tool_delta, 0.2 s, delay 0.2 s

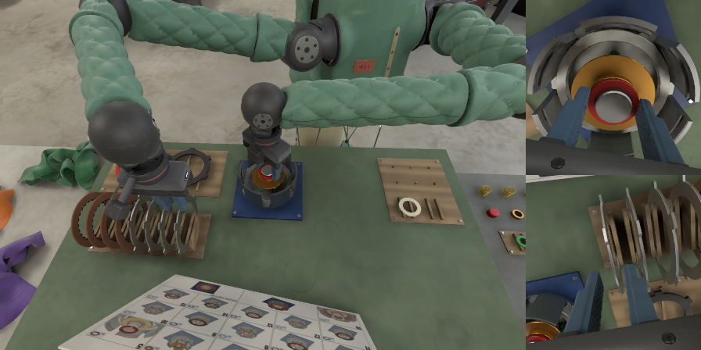R -205 461 253, 0 100 0, -100 0 7, 22. L -13 537 388, 0 100 0, 71 0 -70, 47. Camera 629, -4 82 57, 100 5 0

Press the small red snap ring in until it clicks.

R500500500 L500500499500499500515
